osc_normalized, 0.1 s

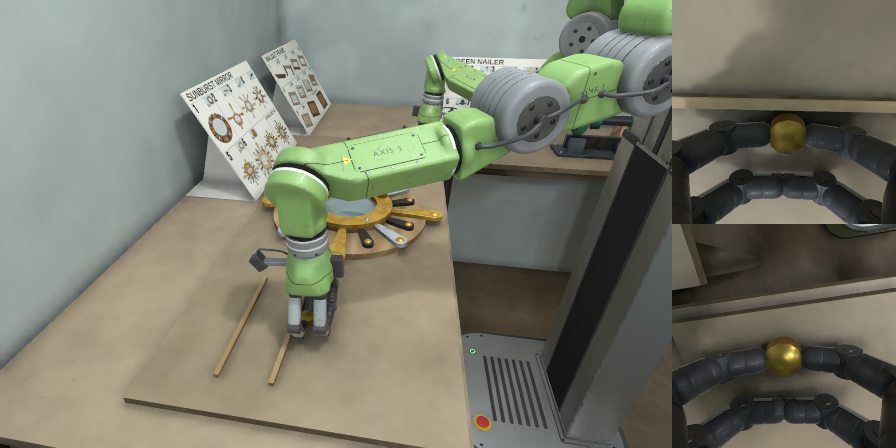R 363 -418 822, 7 0 -100, 12 99 0, 19, tips 18 -17 130, 18 18 129, -18 6 124, -18 -6 124. L 533 397 822, -7 0 -100, 0 -100 0, 19, tips 18 19 130, 18 -16 129, -18 -6 125, -18 5 125. Base. Camera 420 865 1304, 15 -84 -52, -98 -17 0

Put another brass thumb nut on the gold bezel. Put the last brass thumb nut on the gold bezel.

[-0.002, 0.005, 0.054, -0.009, -0.010, 0.013, 0.94, 0.000, 0.000, 0.000, 0.000, 0.000, 0.000, 0.000, 0.000, 0.000, 0.000, 0.007, -0.004, -0.002, -0.006, 0.053, 0.000, 0.000, 0.000, 0.94, 0.004, -0.010, -0.003, 0.000, 0.006, 0.001, 0.000, 0.002, 0.008, 0.000, -0.004, 0.008, 0.000, 0.000, 0.000]
